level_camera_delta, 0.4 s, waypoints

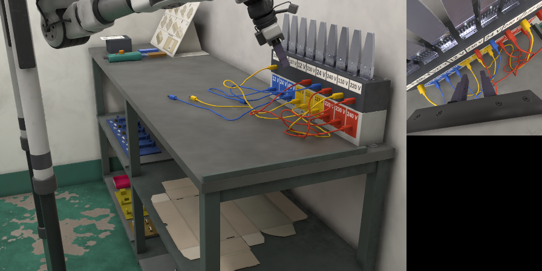R 236 314 1412, 44 90 1, 3 0 -100, 28. Base. Camera 489, 0 36 93, 100 1 0

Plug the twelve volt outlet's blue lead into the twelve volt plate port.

R436517590501549501500 B500500500
